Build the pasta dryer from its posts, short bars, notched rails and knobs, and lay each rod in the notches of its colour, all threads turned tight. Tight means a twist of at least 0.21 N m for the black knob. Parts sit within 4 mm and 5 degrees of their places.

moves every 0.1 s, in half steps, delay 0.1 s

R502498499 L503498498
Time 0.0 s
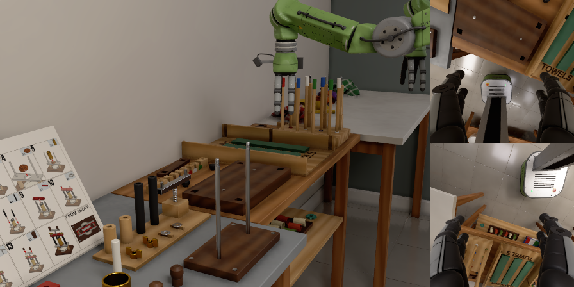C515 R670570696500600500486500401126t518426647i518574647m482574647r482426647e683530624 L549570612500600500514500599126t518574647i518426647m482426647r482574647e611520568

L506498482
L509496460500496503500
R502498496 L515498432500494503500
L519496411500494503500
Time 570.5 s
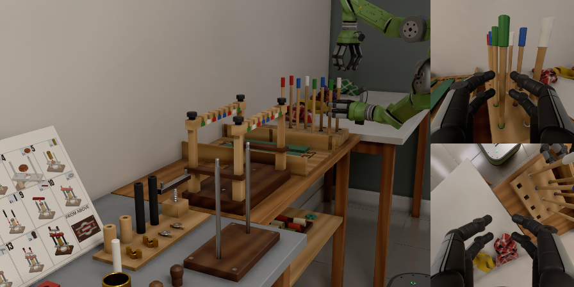C515 R634565784497600498411496455033t518475646i518525647m482524646r482475647e683524728 L609596730428500569569500572024t519520647i518480647m482480647r482520646e658553623

Lt500495500i500505500m500505500r500495500
Lt500495500i500505500m500505500r500495500
Lt500495500i500505500m500505500r500495500
Lt500495500i500506500m500505500r500495500
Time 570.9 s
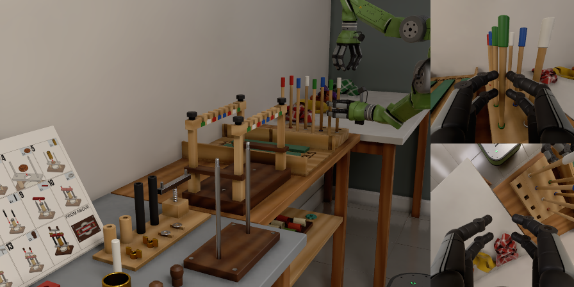C515 R634565784497600498411496455033t518475646i518525647m482524646r482475647e683524728 L608596730428500569569500572011t519513647i518486647m482486647r482514647e658553623

Lt500498499i500503499m500502499r500498499
Lt500494497i500510495m500509496r500492496
Lt500489495i500516492m500515493r500485493
L500496497t500487494i500519491m500518492r500482492
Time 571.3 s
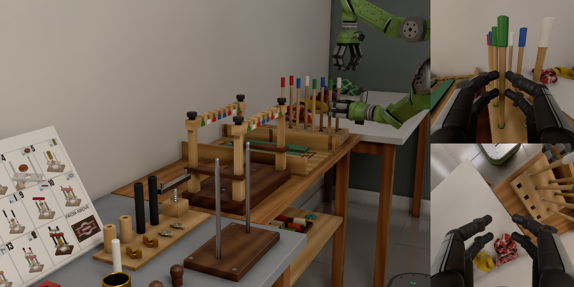C515 R634565784497600498411496455033t518475646i518525647m482524646r482475647e683524728 L608596730428500569569500572008t519512647i518488647m482488647r482512646e658553623

L502488499t500487494
L502478499m500517492
L503472498
L500466497
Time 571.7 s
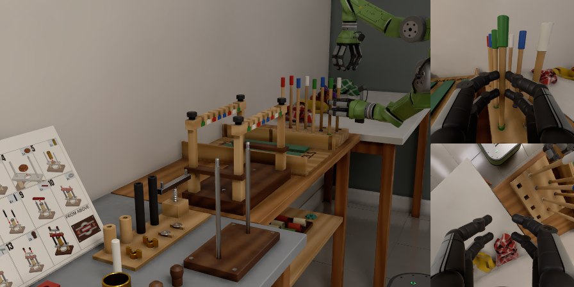C515 R634565784497600498411496455033t518475647i518525647m482524646r482475647e683524728 L609594730428500569569501572007t519511646i518488646m482489646r482511646e659552622

L500464497
L500462497
L500462497
L500466497
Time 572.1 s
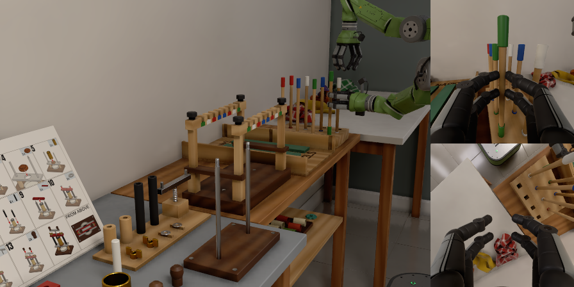C515 R634565784497600498411496455033t518475647i518525647m482524646r482475647e683524728 L609587730428500569569501572007t519511646i518488646m482489646r482511646e659550619

L500476497
L502486499
L502494499501500502500
hold
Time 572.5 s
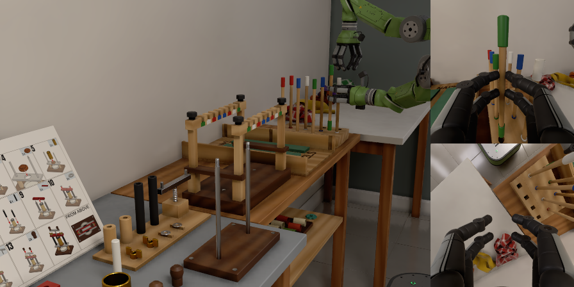C515 R634565784497600498411496455033t518475646i518525647m482524646r482475647e683524728 L609582730428500569569501572007t519511646i518488646m482489646r482511646e659548617

hold
L494492492503496498500
L485486484506492495500
L472482474511486491500
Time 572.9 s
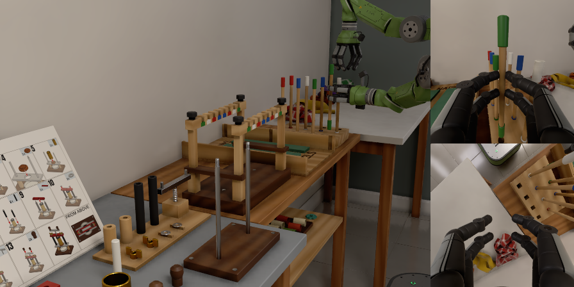C515 R634565784497600498411496455033t518475646i518525647m482524646r482475647e683524728 L608581729427500569569500573007t519511646i518488646m482489646r482511646e659548617

L459482464516480488500
L449484459519476485500
L447482455520474484500
L447480455522472483500
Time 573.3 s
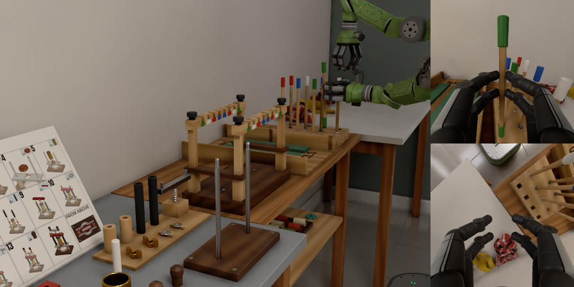C515 R634565784497600498411496455033t518475647i518525647m482524646r482475647e683524728 L600578723419500559558486580007t519511646i518488647m482489646r482511646e659548615

L450482456522472483500
L452482456523472484500
L452482456522472483500
L452482456522472483500
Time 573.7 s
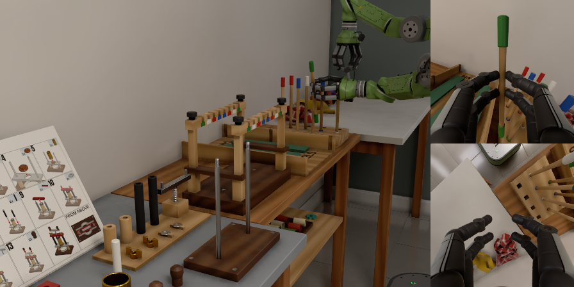C515 R634565784497600498411496455033t518475646i518525647m482524646r482475647e683524728 L589575715410502544541469586007t519511646i518488647m482489646r482511646e659547616

L454482455520470484500
L457484455520472484500
L457484455520472484500
L456484454520472484500
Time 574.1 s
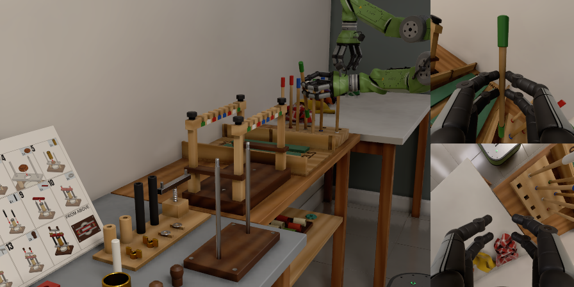C515 R634565784497600498411496455033t518475647i518525647m482524646r482475647e683524728 L578571704403509524516450585007t519511646i518488646m482489646r482511646e658546617

L458482454520472484500e493486513
Re500500500 L460484453522472483500e493484513
Re498502501 L461486451522472483500e493486513
L463486450520472484500
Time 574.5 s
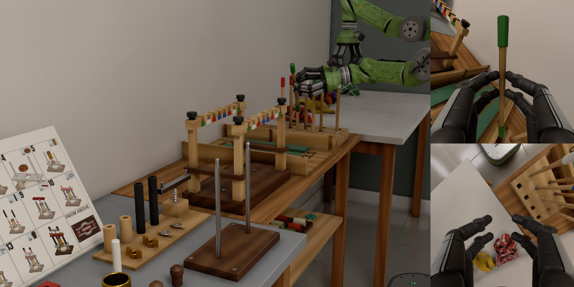C515 R634565784497600498411496455033t518475647i518525647m482524646r482475647e683524728 L568568694402519506492437577007t519511646i518488647m482489646r482511646e657543619

L465484449522472485500
L466486448522470485500
L468486446520470484500
L469486448520472484500
